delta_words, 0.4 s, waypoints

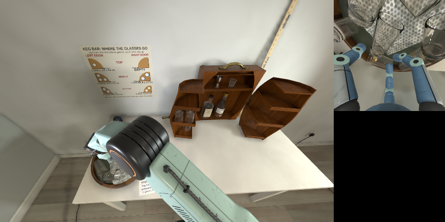R -346 670 330, -18 94 28, -64 10 -76, 51, tips 0 -66 147, 15 9 147, -14 9 147. Base. Head -3 43. Camera 784, 0 68 73, 100 0 0

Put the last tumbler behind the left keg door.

R right 1 away 1 tipaway 0 open 5t500495501i502500500m498501500
